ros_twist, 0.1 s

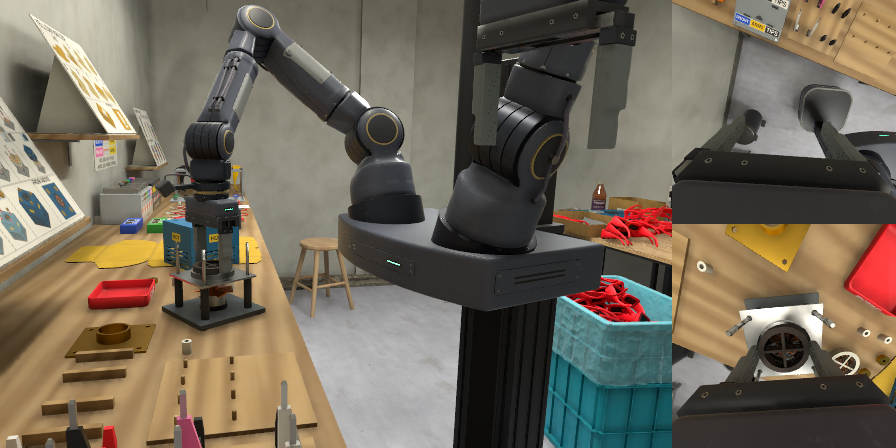R 427 -171 100, 0 0 -100, 31 -95 0, 71. L 299 439 343, 0 0 -100, 0 -100 0, 110. Base. Camera 654 744 337, -46 -87 -17, -88 47 2

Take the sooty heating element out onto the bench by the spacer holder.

right_twist: {linear: {x: -0.001, y: -0.002, z: 0.051}, angular: {x: 0.00, y: 0.00, z: 0.00}}
right_gripper: {position: 0.059}
left_twist: {linear: {x: 0.000, y: 0.000, z: 0.000}, angular: {x: 0.00, y: 0.00, z: 0.00}}
left_gripper: {position: 0.110}
cmd_vel: {linear: {x: 0.000, y: 0.000}, angular: {z: 0.00}}
